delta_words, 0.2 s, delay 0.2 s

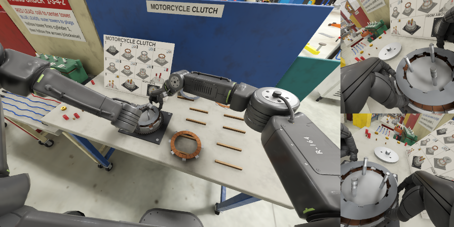R -73 447 440, -17 97 -20, -75 0 66, 25, tips 15 14 104, 13 65 105, 5 37 62, -8 34 56, -18 33 50. L -158 449 341, 18 96 20, 75 0 -66, 25, tips 13 -14 104, 13 -66 105, 5 -36 61, -8 -34 55, -18 -33 50. Base. Camera 508, 0 75 66, 100 0 0

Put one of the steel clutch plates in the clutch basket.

R right 3 up 1 away 3 open 2t499499500i500500500m501500500r500499500l500499500 L left 3 up 1 near 4 open 3t500502500i500499500m500500501r500500500l500500500 B500500500
